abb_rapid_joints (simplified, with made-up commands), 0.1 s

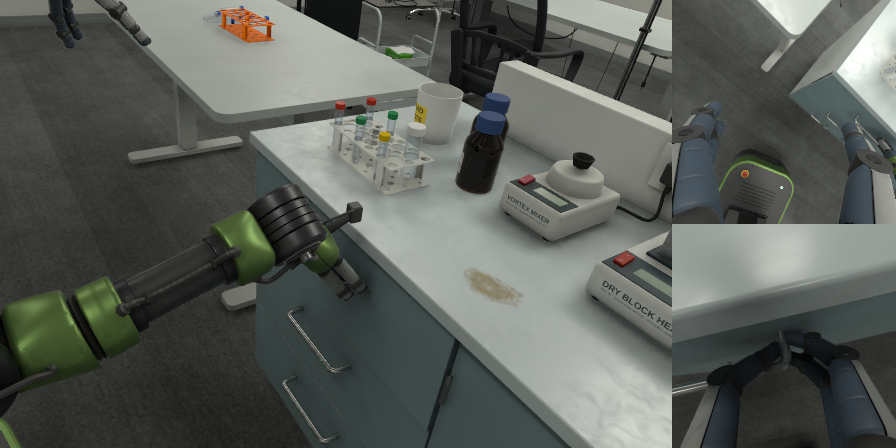R joints 9 8 95 37 -64 83, 664 -268 60, 57 -21 -79, -35 -94 0, 0, tips 0 -10 144, 12 10 146, -12 4 145. L joints 9 18 135 44 -107 128, 545 211 318, 45 1 -89, 38 -91 18, 126, tips 0 75 145, 12 -74 147, -12 -74 147. Torso joints 388. Camera 159 -677 590, 62 56 -55, 71 -70 10
T_ROB_R: MoveAbsJ [8.7,8.4,94.8,36.6,-64.1,82.8], v10, fine, tool0;
T_ROB_R: g_MoveTo 0.0;
T_ROB_R: Set_thumb [0.0,-9.6,143.9];
T_ROB_R: Set_index [11.5,10.1,145.6];
T_ROB_R: Set_middle [-11.5,3.8,145.3];
T_ROB_L: MoveAbsJ [9.0,18.0,135.5,43.7,-106.8,128.0], v10, fine, tool0;
T_ROB_L: g_MoveTo 126.1;
T_ROB_L: Set_thumb [0.0,75.2,145.4];
T_ROB_L: Set_index [11.5,-74.1,146.5];
T_ROB_L: Set_middle [-11.5,-74.1,146.5];
Set_torso [387.6];

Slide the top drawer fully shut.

T_ROB_R: MoveAbsJ [8.8,8.8,94.6,36.6,-64.4,82.3], v60, fine, tool0;
T_ROB_R: Set_thumb [0.0,14.7,129.4];
T_ROB_R: Set_index [11.5,-12.0,134.5];
T_ROB_R: Set_middle [-11.5,-12.2,136.4];
T_ROB_L: MoveAbsJ [9.0,17.9,135.6,43.8,-106.8,128.0], v10, fine, tool0;
